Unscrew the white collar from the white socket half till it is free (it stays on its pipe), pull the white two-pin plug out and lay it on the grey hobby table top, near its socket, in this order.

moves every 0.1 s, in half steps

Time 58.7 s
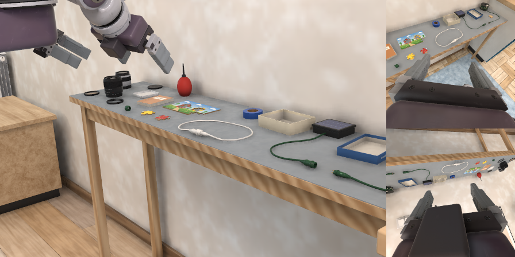C517 R473542500531565569416485552094e464438453 L424551586584554499495507400094e383456607

R497502501 L498502499
B503497501
B511488505
R503504499 B521477509
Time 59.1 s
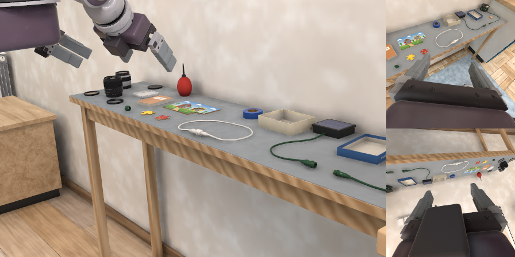C517 R474541500531565569415486551094e468438453 L425550586585553500495507400094e385456607

B530468512
B536461515
B539458516
B539459516
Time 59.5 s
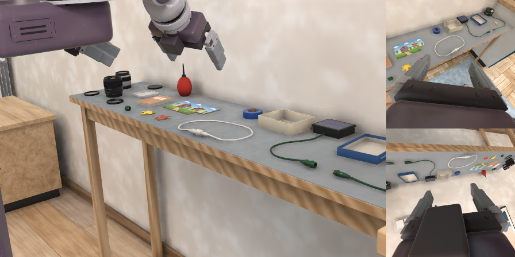C517 R501542502527565571413485547094e491438454 L448551585584554504500507400094e402456604

B535463514
B527470512
B518480508
hold
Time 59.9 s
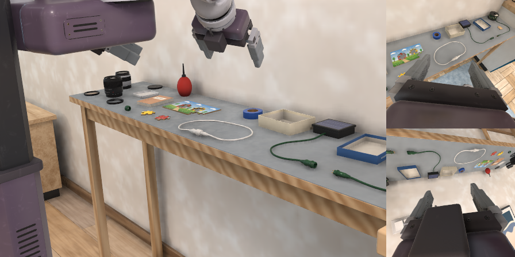C517 R517542504524566571412485544094e510438456 L461551585584554506503507400094e416456603

hold
hold
R497502501
hold
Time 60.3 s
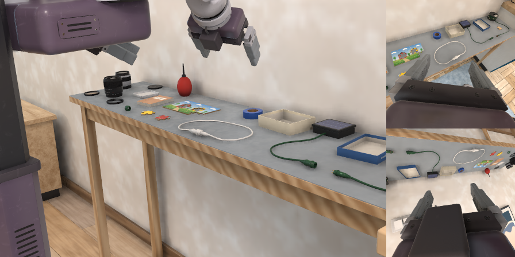C517 R514541504525565571412485544094e511438456 L459551585584554506503507400094e416456603

hold
hold
hold
hold
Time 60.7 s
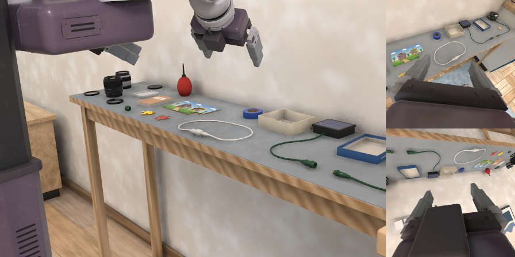C517 R515542504525565571412485544094e511438456 L460551585584554506503507400094e417456603

hold
hold
R500510500e495496504 L500510500e498496496
R500524500e495510504 L500524500e498510496
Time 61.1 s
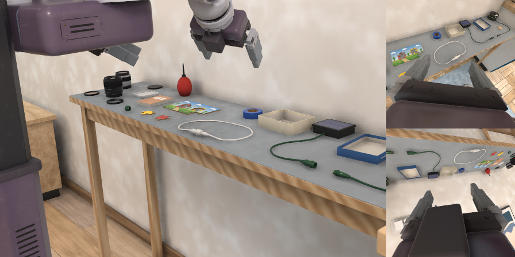C517 R515543504525565571412485544094e511438456 L460552585584554506503507400094e417457603

R497538501e495524504 L498538499e499524497
R497550501e496536502 L498550499e501536498
R498556499e499544502 L498556499e500542500
R500554500e496540502 L500552500e499538497
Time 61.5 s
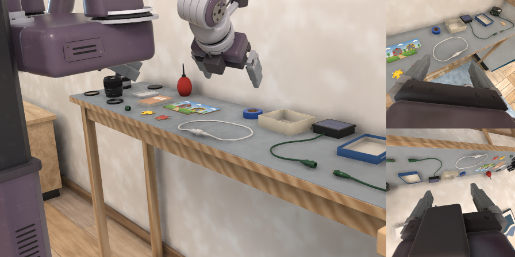C517 R515553504525565571412485544094e512448456 L460562585584554506503507400094e417467604

R500548500e495534504 L500548500e498534496
R498546499e495532504 L498548499e499532497
R497544501e493530503 L497544501e498530496
R497542501e494528506 L497542501e498526496
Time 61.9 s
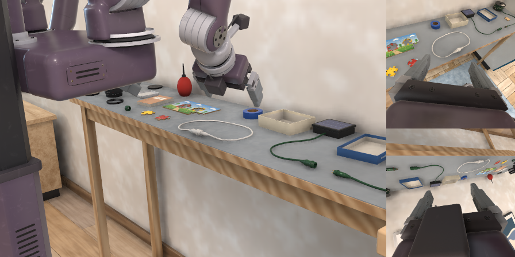C517 R515563504525565571412485544094e512458456 L460572585584554506503507400094e417477604

R500542500e495528504 L498542499e499528497
R500542500e495528504 L500542500e501528496
R500538500e491522506 L500538500e499522494
R498526499e484512509 L498526499e497508491
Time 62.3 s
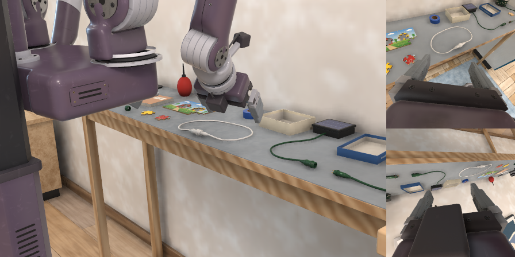C517 R515571504525565571412485544094e512466456 L460580585584554506503507400094e417485604

hold
L498504499
hold
hold
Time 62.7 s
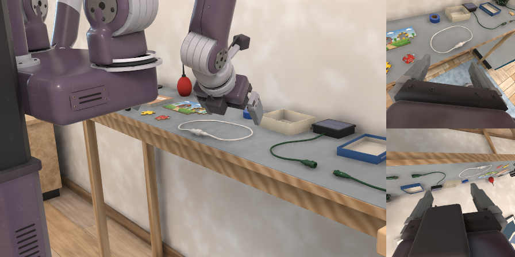C517 R515571504525565571412485544094e511467456 L460580585584554506503507400094e417486603

hold
R499502509498484496460 L498504499500500500460
R500502517494464494460 L497504501500500500460
R501502527491442489460 L499502502500500500460
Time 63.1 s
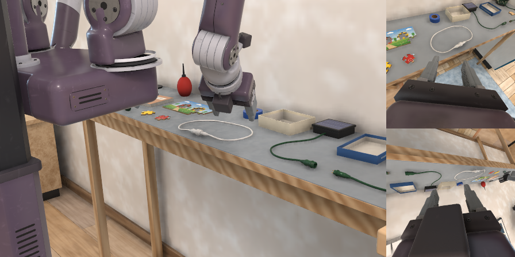C517 R515571506514567573405489528054e513466460 L459580585584554506503507400051e417486603

R500502532488428485468
R499500533487422484500
R500500532485420483500
R500502529485420483500
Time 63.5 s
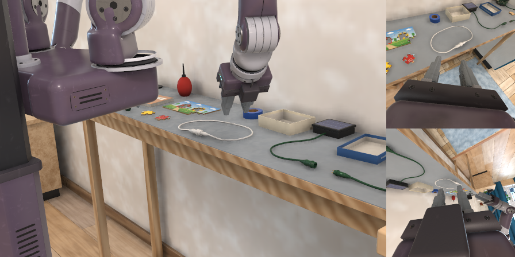C517 R515571513481575564405502470032e517462474 L460580585584554506503507400046e417486603

R501502527485422480500
R501502527484424477500
R502504526486430478500
R502504516492456487500 Le494486484
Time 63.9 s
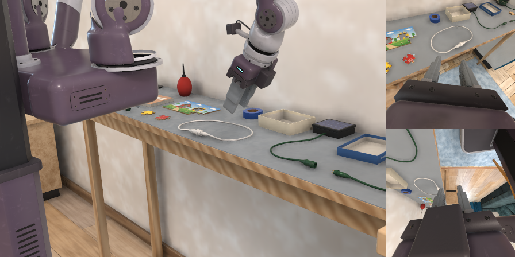C517 R516571519465585540435508425032e516458489 L460580585584554506503507400046e417486603

R501502503e489492512 Le490480472
Re493490500 Le489478463
R497502498501496498500 Le491476463
R499504509495472489500 L500500500502498508500e505466457
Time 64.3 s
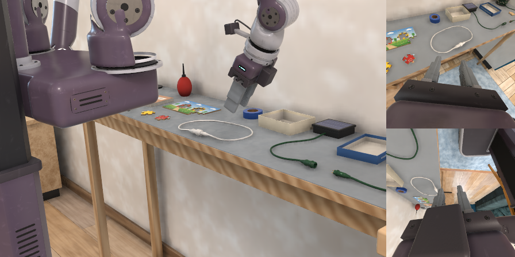C517 R516571518464585538438509422032e516458491 L460580585584554506503507400046e415484597

R503504521487442479500 L502498504507494519500
R506504526484428470500 L503494507508492532500
R508506527486426467500 L504490508510490543500
R508504527489426466500 L504486505509492547500
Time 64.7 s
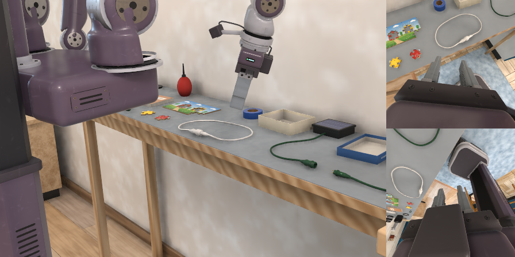C517 R517572524472596510491508401032e510456503 L461578587567573515507514401046e423471584

R507504529490428464500 L503484502506494548500
R509504533495428461500 L506486502505498549500
R510502536498428460500 L509490501502500550500
R509502537502428461500 L512490501499504548500
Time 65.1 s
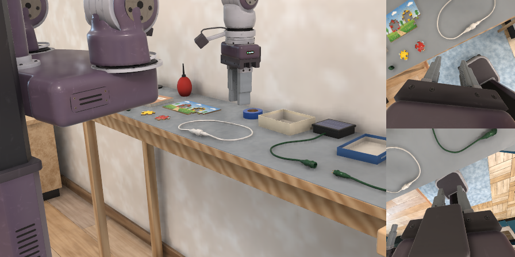C517 R520573531499600499546499411032e501454512 L463575587537591518502518402046e428457569

R507504539507428461500e474490506 L513492495495508547500e487488455
R505504539513430463500 L516494494493510546500
R498502542515432467500 L518494495491512545500
R494502542520432470500 L524500492489518541500
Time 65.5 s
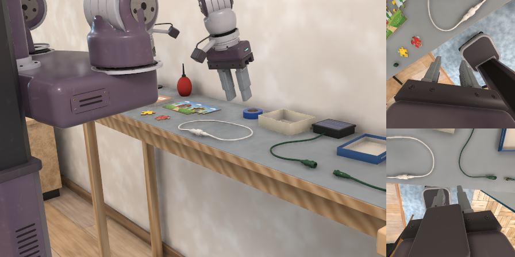C517 R521573541522596515583490445032e491455511 L467573586506599510489510401046e431457564

R495506543522428474500 L536508490484524535500
R491508545526424479500 L548520486482532524500
R489506545528422487500e505518475 L556530485480538508500
R486506546528422495500e547502510 L555534487481540492500e522514507
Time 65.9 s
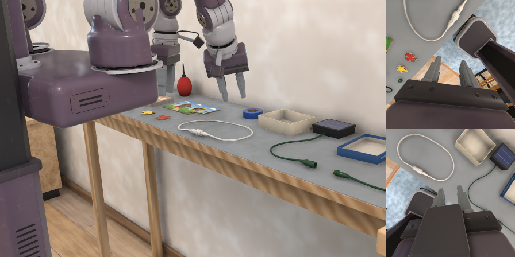C517 R518574551515588545599485496032e485464501 L478578583493600497464494407046e445464568

R483508546526422501500 L551534489483538479500
R478508543520424509500 L544534491485536473500
R474510535514426515500 L537530491487534469500
R476510525506436516500 L530524491489528471500
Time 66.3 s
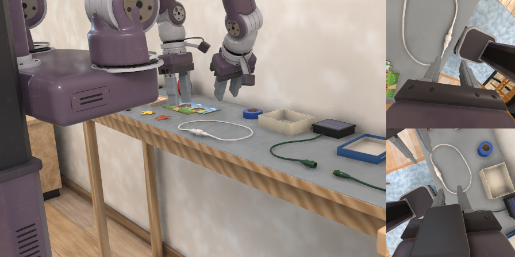C517 R513575560479581555588491547032e501467509 L487584581509599487440494420046e448471572

R480510518500446517500 L523518494491524474500
R484508513498458513500 L515514496495518479500
R487508508496470509500 L509510497496512485500
R492504504497482505500 L504506498497506491500
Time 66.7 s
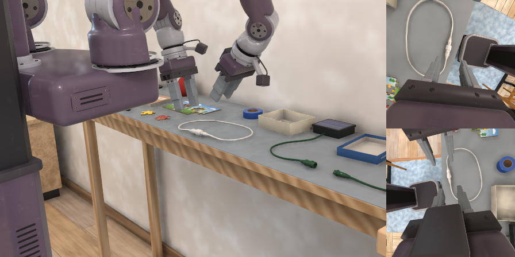C517 R510577563457579544571500570032e509471516 L491587580519596481430499429046e447474573

hold
L498502499501500498500
hold
hold
hold
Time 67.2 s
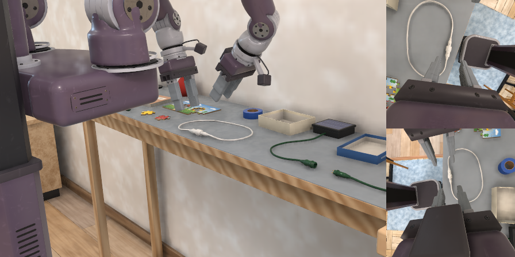C517 R510577563456579543570500571032e510472516 L491587580520596481430500429046e446475573

hold
L497504501
R497502501 L496504499
hold
hold
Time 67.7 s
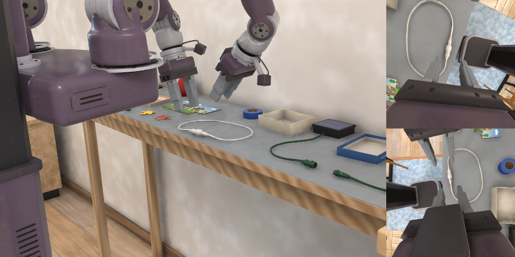C517 R510577563456579543570500571032e510472517 L491587580520596481430500429046e446475573

R499512504502502501500 L503524499500502500484
R498520511 L510546500
R499522512502502501500 L514558500497502501500
R500518510500502500500 L512560501498502499500
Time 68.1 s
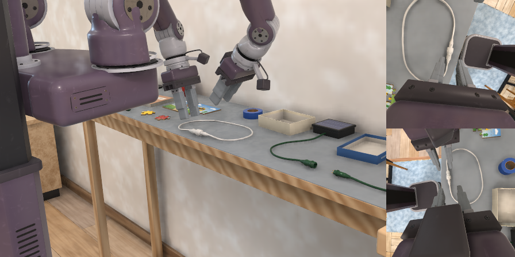C517 R510580565456578544571500570032e511475518 L493595580519596480429499430030e450482575

R498510506 L506552499
R497502501501502498500 L501536498
L498520499
hold
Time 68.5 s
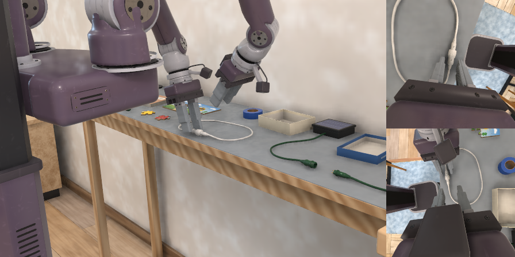C517 R510581566457579545572500570032e511476519 L494603580519596480428499430030e452489576

hold
hold
hold
L499504502
L499506502502502501500
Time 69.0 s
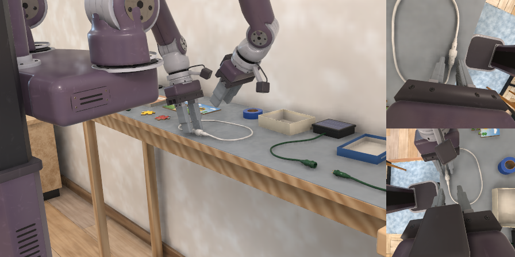C517 R510581566457579545572500570032e511476519 L494603581519596480429500430030e452489576

L498508499
L498508499
L498506499
L498502499
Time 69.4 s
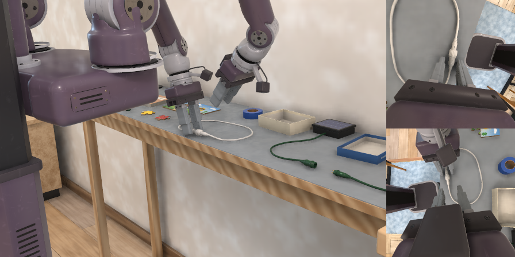C517 R510581565457579545572500570032e511476519 L494604581519596480428500431029e453490576

hold
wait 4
L498502499500500500470
hold
hold
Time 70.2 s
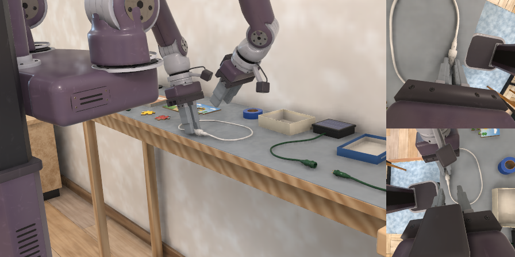C517 R510581566457579545572500570032e511476519 L494604580518596480428500431013e453490576

hold
L499500502
R496502502 L499492502
R491504506 L500482500
R486508510 L500470500499500497500
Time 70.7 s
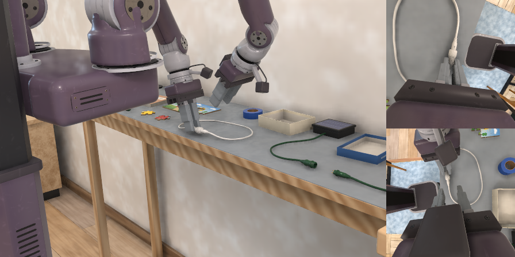C517 R509581566457579545572500570032e511476519 L494602581519596480428500431013e453488576

R484508513 L499460502
R485508514 L499452502
R488506511 L502448501
R492504504500500500500 L502454501
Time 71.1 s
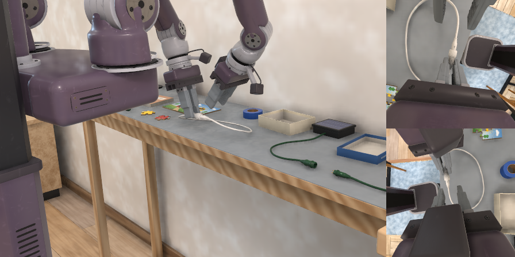C517 R507582569457579544572500570032e509477521 L494593581520596480428501430013e450480575

L502466501499498502500
L500482500
L498494499500500500500
hold
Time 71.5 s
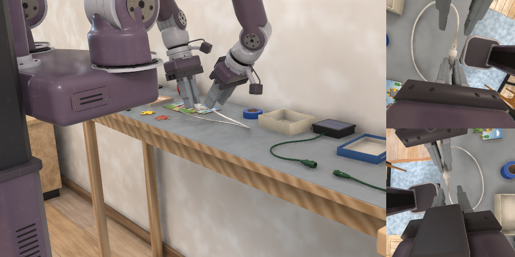C517 R506582569457579544572500570032e509477521 L495587581520596480429500430013e448476574

hold
hold
Re495492497 L500502500e505488503
hold
hold
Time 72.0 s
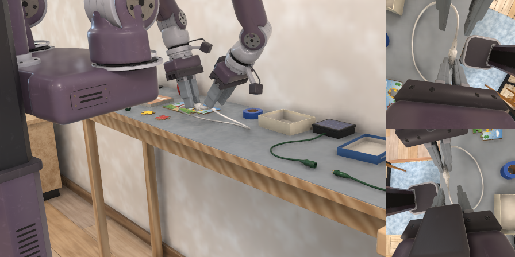C517 R506582569457579544572500570032e509477521 L495587582519596480429500430013e449475575

hold
hold
hold
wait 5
R489512502493500507500 L499502497503500495500
